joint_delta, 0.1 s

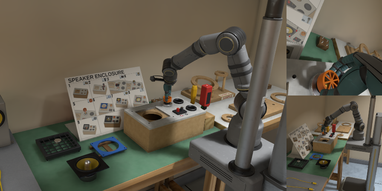R joints -52 17 -35 114 -37 42 91, 480 63 167, -1 -1 -100, 71 -71 0, 35, tips 13 15 104, 20 63 105, 5 64 105. Torso joints 577. Base. Camera -555 937 729, 76 -53 -38, -56 -83 5

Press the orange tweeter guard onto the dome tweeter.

R502516501505498484511485t501517497i499493499m500491498 B500500500
